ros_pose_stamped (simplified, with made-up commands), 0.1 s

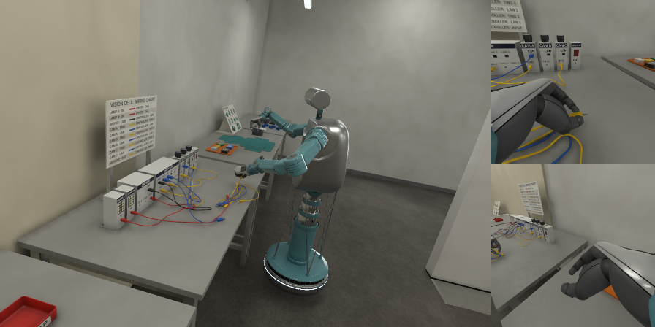R 516 -402 233, -22 63 -75, 94 34 0, 11, tips 15 28 124, 15 66 125, 6 43 74. L 460 208 57, 6 -67 -74, -100 -10 0, 0, tips 16 -36 123, 17 -57 124, 6 -45 63. Base. Camera 155 1861 694, 16 -94 -31, -97 -22 14
right_pose: {position: {x: 0.5163, y: -0.4017, z: 0.2326}, orientation: {x: -0.535, y: -0.766, z: -0.206, w: 0.290}}
right_gripper: {position: 0.0113}
right_thumb: {thumb_x: 0.0146, thumb_y: 0.0281, thumb_z: 0.1244}
right_index: {index_x: 0.0150, index_y: 0.0658, index_z: 0.1253}
right_middle: {middle_x: 0.0061, middle_y: 0.0430, middle_z: 0.0742}
left_pose: {position: {x: 0.4597, y: 0.2084, z: 0.0571}, orientation: {x: 0.691, y: -0.627, z: 0.265, w: 0.242}}
left_gripper: {position: 0.0003}
left_thumb: {thumb_x: 0.0160, thumb_y: -0.0357, thumb_z: 0.1230}
left_index: {index_x: 0.0172, index_y: -0.0573, index_z: 0.1244}
left_middle: {middle_x: 0.0065, middle_y: -0.0448, middle_z: 0.0627}
base: {forward: 0.0000, left: 0.0000, turn_left: 0.000}

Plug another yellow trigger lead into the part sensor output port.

right_pose: {position: {x: 0.5164, y: -0.4017, z: 0.2325}, orientation: {x: -0.535, y: -0.766, z: -0.206, w: 0.290}}
right_gripper: {position: 0.0116}
right_thumb: {thumb_x: 0.0148, thumb_y: 0.0287, thumb_z: 0.1242}
right_index: {index_x: 0.0146, index_y: 0.0654, index_z: 0.1252}
right_middle: {middle_x: 0.0057, middle_y: 0.0433, middle_z: 0.0738}
left_pose: {position: {x: 0.4597, y: 0.2084, z: 0.0622}, orientation: {x: 0.691, y: -0.627, z: 0.265, w: 0.242}}
left_gripper: {position: 0.0000}
left_thumb: {thumb_x: 0.0169, thumb_y: -0.0472, thumb_z: 0.1190}
left_index: {index_x: 0.0182, index_y: -0.0458, index_z: 0.1200}
left_middle: {middle_x: 0.0065, middle_y: -0.0450, middle_z: 0.0623}
base: {forward: 0.0000, left: 0.0002, turn_left: 0.000}
